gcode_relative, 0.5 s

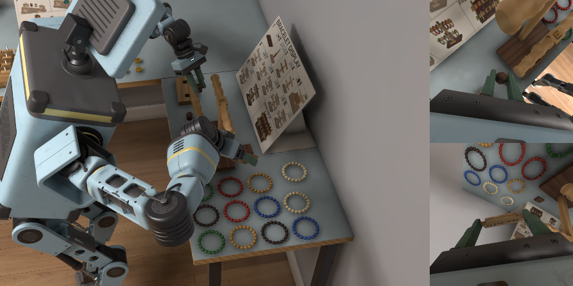R 493 -244 236, 63 7 -77, -51 79 -34, 89. L 491 184 138, 24 -43 -87, -88 -48 -1, 24. Base. Camera 92 -1253 1481, 21 64 -74, 96 -29 1

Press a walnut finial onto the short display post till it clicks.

T1 G91 G1 X0.0 Y0.0 Z0.0 A0.0 B0.0 C0.0 S80.2
T2 G91 G1 X-26.4 Y-99.5 Z33.5 A-0.4 B0.2 C0.1 S11.6
